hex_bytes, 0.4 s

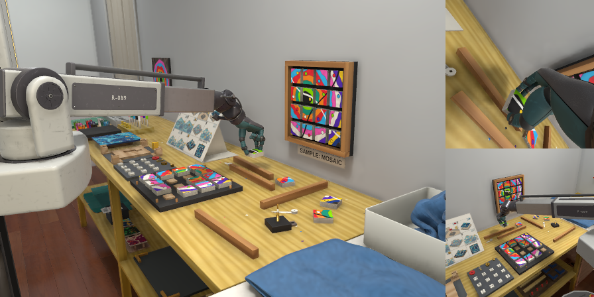R 102 395 1413, 14 98 -17, 78 0 62, 46, tips 15 14 122, 23 74 123, 6 75 123, -8 28 66, -17 31 57. Base. Camera 1289, -1 26 96, 100 4 0

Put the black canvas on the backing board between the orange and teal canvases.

9843BF79F82B81B8BCA9E8008008008008008008008008007F580D7F87F97FD7E9800800800
